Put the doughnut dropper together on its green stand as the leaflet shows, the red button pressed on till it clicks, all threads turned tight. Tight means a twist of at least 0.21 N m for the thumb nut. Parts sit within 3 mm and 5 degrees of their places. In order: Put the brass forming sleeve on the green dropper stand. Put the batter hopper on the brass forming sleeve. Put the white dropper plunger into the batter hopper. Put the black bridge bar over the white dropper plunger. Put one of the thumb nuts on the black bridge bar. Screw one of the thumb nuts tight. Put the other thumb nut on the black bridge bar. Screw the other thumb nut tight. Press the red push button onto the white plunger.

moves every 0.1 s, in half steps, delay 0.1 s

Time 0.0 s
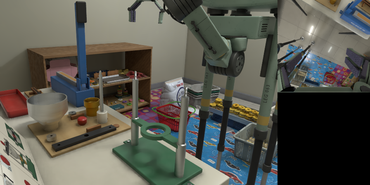C518 R509505506496600499410497543120e533487431

hold
R500494500
R500482500e500482500
R500470500e499468498
R500468500e499466498
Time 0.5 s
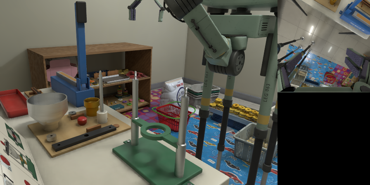C518 R509502506496600499410497543120e533486431

R500480500e500480500
hold
hold
R500500500
hold
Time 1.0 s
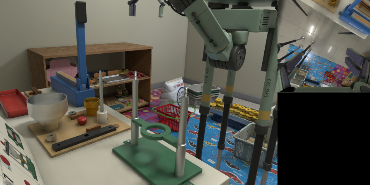C518 R509499506496600499410497543120e533481431

hold
R480520489496502502460
R458544479493504503500
R445564465489504505500
R443572455488504507500
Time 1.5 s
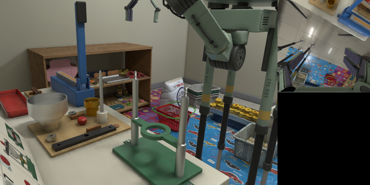C518 R503505503494600495411497545110e532483430

R446574443488506507500e493544464
R450572435486506508500e499546459
R452570430486506508500e508542459
R453568429486506508500e525522458
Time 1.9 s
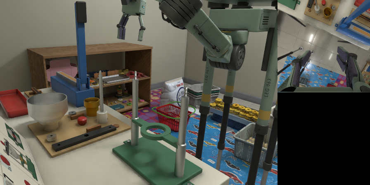C518 R492521490488598486413497548080e531492422

R455568428486506508500e534506463
R453568429486506508500
R452568430486506508500
R447568429482508510500
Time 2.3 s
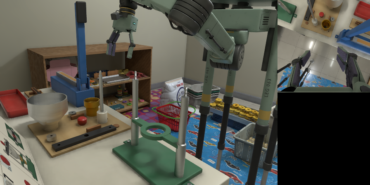C518 R482536475482596477415497553080e536496414

R443566431481508511500
R442562434481508511500
R440564433479508511500
R442562434481508511500
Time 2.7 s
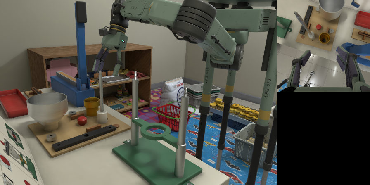C518 R469550460474590465418499558080e538502409

R452554445484508509500
R465542461490506507500
R482522479493502505500
hold
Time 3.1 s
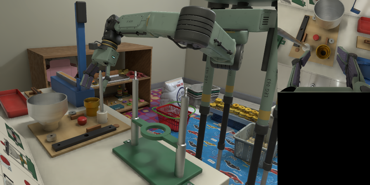C518 R460561449468585457421501561080e539506407

R499498503
hold
hold
R500500500
R501512497
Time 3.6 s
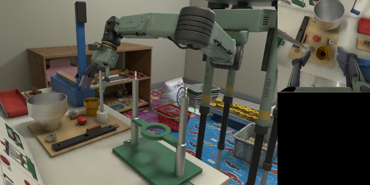C518 R460561449467584457421501561080e539506407

R499530492
R497542488502500499500
R496542491
R498530495
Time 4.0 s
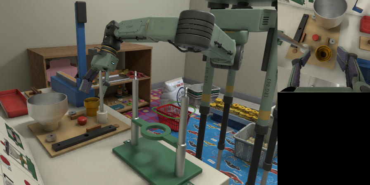C518 R460567448468584457421501561080e539509406

R499514498
hold
hold
R500500500501500502464
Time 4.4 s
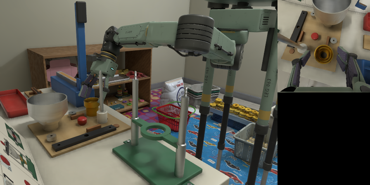C518 R459571447468584457421501561080e538511406

hold
R500500500500500500500
hold
hold
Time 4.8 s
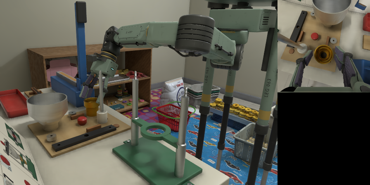C518 R459571447467584457421500561062e539511405

hold
hold
hold
hold
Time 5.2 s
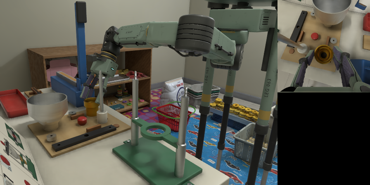C518 R459571447467584457421500561057e539511405

hold
R506470499
R517440499
R543426494501502502500e539470485
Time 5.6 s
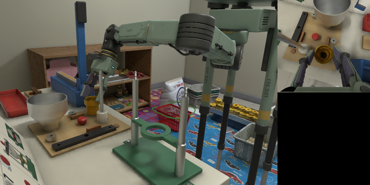C518 R460567447467584458421500561057e539510405

R570434491500504500500e559472474
R587446484498504501500e571478469
R596456480e581482466
R598466474500504500500
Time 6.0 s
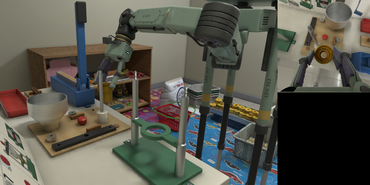C518 R476554445465584458423499563057e551504400

R597468468499504498500
R596472460499504498500
R594474454499504498500
R590474447500504500500
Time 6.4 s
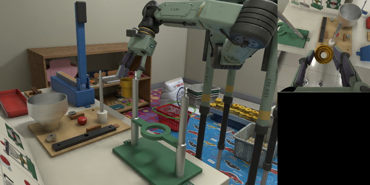C518 R496548437464584460425500566057e572503393

R584474441500504500500e638510492
R577474431499504498500e642516499
R568474422499504498500e632530507
R555476412500504500500e629526520
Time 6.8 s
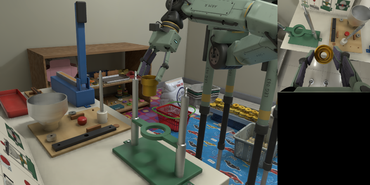C518 R513542424463584461427500569057e600507391

R543478405500504500500e612526525
R527478403500504500500e575534517
R510482397498504501500
R494490396498504501500
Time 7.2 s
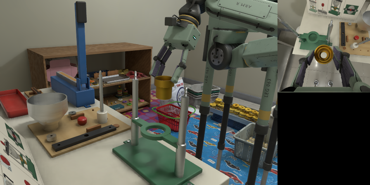C518 R521538404461584463430499571057e623515394

R482500399498504501500
R472518407498504501500
R465534421
R474546450498502501500
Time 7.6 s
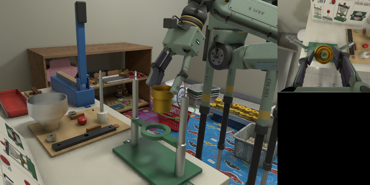C518 R517540383460584464432500573057e625521394

R486548478
R493530494
R496512502
R499500503
